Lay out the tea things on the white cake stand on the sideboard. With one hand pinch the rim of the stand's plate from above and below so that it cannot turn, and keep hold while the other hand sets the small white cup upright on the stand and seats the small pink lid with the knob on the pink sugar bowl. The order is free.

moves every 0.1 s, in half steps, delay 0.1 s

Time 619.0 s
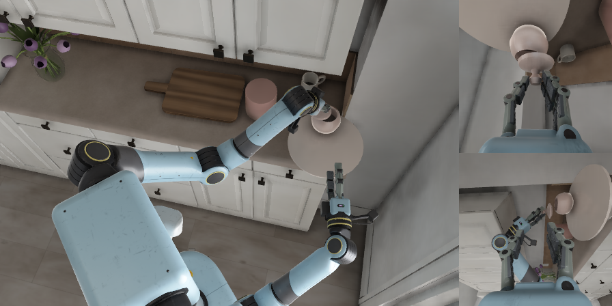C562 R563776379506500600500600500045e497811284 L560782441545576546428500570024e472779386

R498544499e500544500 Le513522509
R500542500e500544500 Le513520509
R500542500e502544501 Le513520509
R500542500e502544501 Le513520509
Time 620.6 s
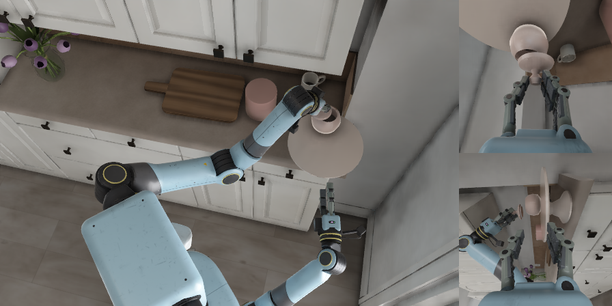C562 R563812379506500600500600500045e498850285 L560782441545576546428500570024e483795392

R500524500e500526500 Le506508506
R500520500e502522501 L499500502e506508506
R500516500e500518500 Le504506505
R498514499e500516500
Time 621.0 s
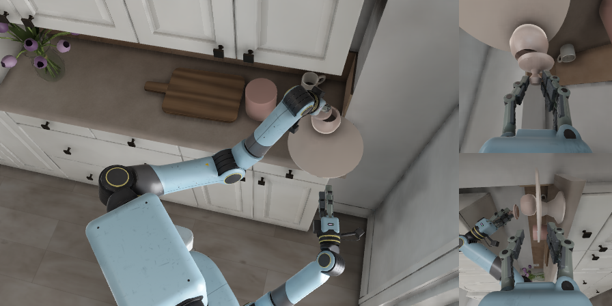C562 R563816379506500600500600500045e499853285 L560782441545576546428500570024e484796393

R498510499e500512500
Re500508500 L498502499
R498502499
hold
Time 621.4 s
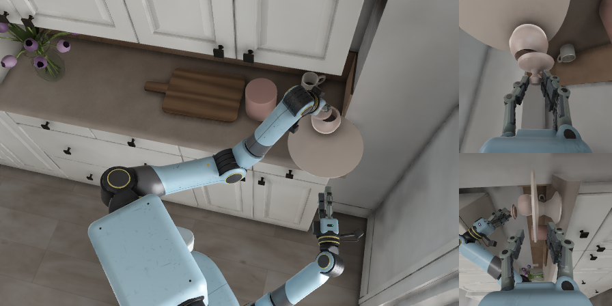C562 R563818379506500600500600500045e499856285 L560782441545576546428500570024e485797394

hold
R500500500 L501500498
hold
hold
R501498519500502500500 L507498499
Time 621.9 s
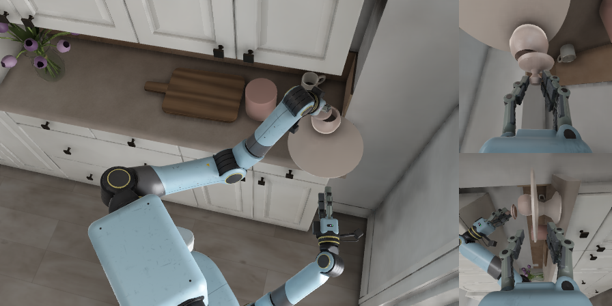C562 R563819379506500600500600500045e499856285 L560782441545576546428500570024e485797394

R504496539 L514500499499502502500
R506496553500502500500 L518502500
R506498557 L518504500
R505500550500502500500 L521502500500502500500
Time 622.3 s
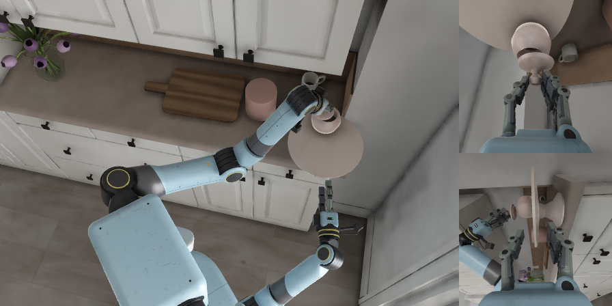C562 R564818387508500600500600500045e498853295 L563782441544577546429500570024e485794394

R503500538 L518504500
R501500519 L514508503
L511510506500500500500
L507506504
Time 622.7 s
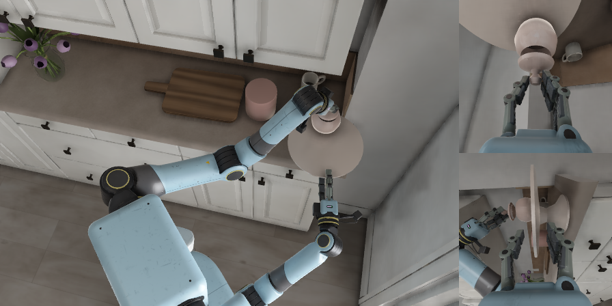C562 R565818394508500600500600500045e498852299 L567784442544577545429499571024e485792394

hold
hold
R498498499498500499460
R498500499500500500460
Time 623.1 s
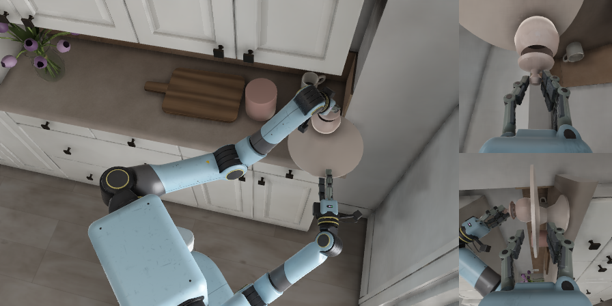C562 R565818394508500600500600500045e498852299 L568784442544577545429499571024e485792394

R498498499500500500460
R498500499500500500467
hold
hold
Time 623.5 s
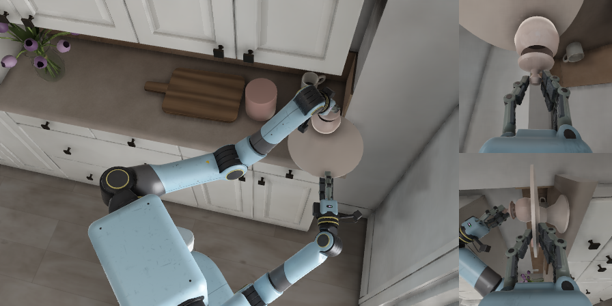C562 R564818394508500600500600500011e498852299 L568784442544577545429499571024e485792394

hold
hold
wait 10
L498496499
hold
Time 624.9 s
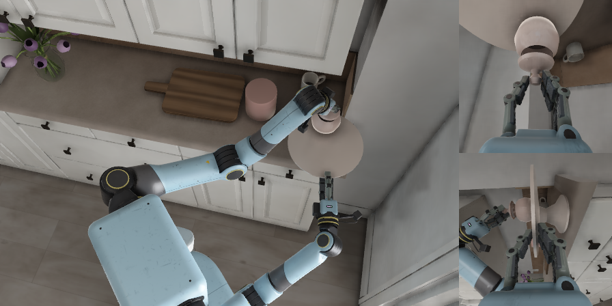C562 R564818394508500600500600500011e498852299 L568784442544577545429499571024e485792394

hold
hold
L498500499
L498504499
L496508498
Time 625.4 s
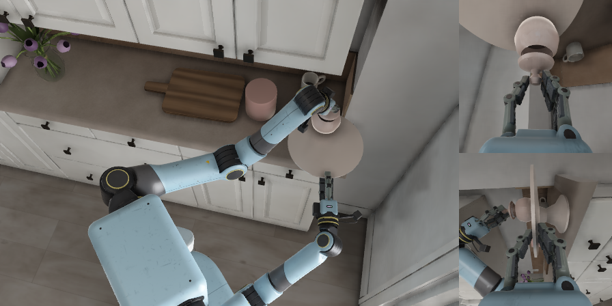C562 R564818394508500600500600500011e498852299 L568785442544577545429499571024e485792394

L496510498
L498510499
L500512500499500502500
L498512499
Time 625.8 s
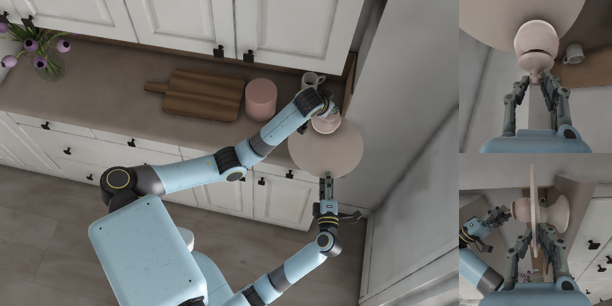C562 R564818394508500600500600500011e498852299 L567787442544578545429499571024e485794394

L497510501
L498508499
L498504499
L498502499
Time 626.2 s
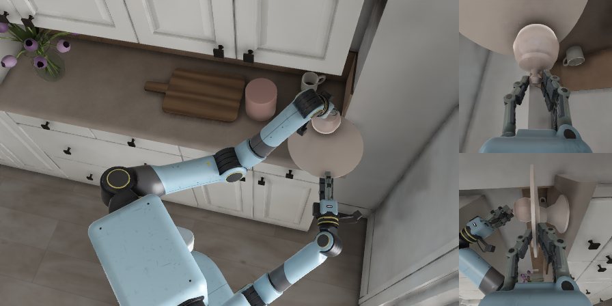C562 R564818394508500600500600500011e498852299 L567789442544578545429499571024e485795394

hold
hold
L500500500500500500519
hold
hold
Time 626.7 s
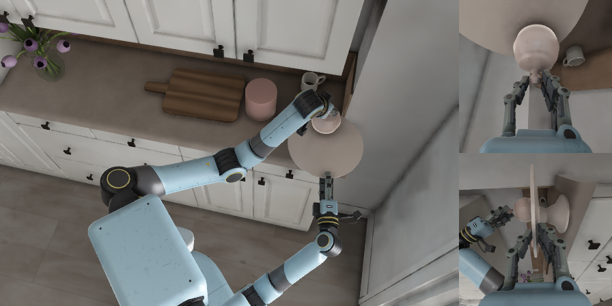C562 R564818394508500600500600500011e498852299 L567789442544578545429499571032e485796394

hold
hold
hold
L495490497
L488476489
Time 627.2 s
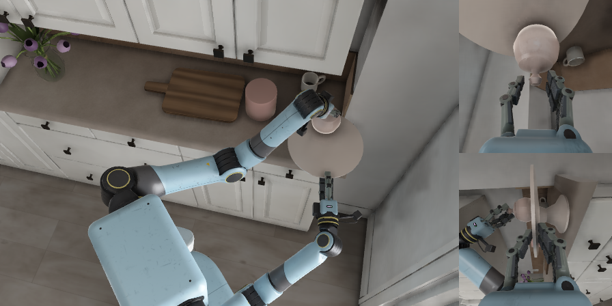C562 R564818394508500600500600500011e498852299 L567789442544578545429499571044e485796394

L476460485505500496500
L464450483509498491500
L452462504510496489500
L449482545514490487500
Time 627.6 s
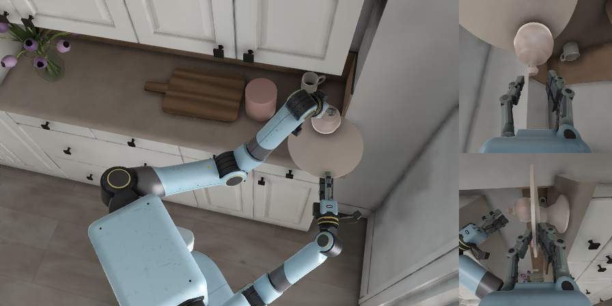C562 R564818394508500600500600500011e498852299 L562781439547574548429500570044e485797392

L455510580514488487500
L468530594509488491500
L481546596505488496540
L489556594504490497540
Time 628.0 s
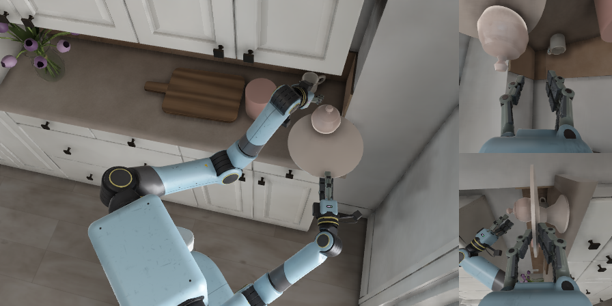C562 R564818394508500600500600500011e498852299 L553785458548566558423500564044e479807400

L494564588504492497540
L497568582504492497538
L502574578
L506576574501496498500
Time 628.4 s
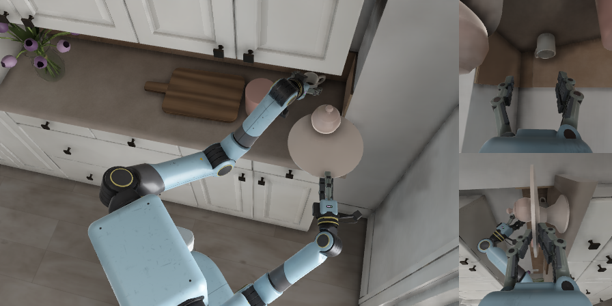C562 R564818394508500600500600500011e498852299 L553798474545565561420500560085e475811407

L507574567501496498500
L509566555500496500500
L510556541
L511542531
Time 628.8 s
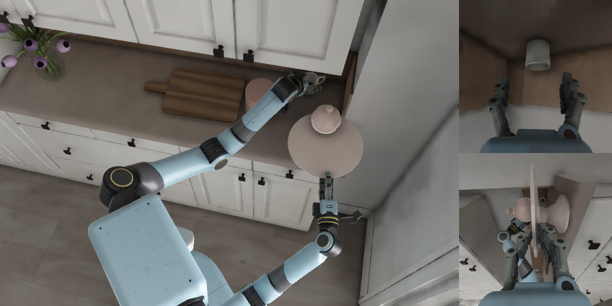C562 R564818394508500600500600500011e498852299 L556814488544565562418500557090e470812413

L508530520
hold
hold
hold
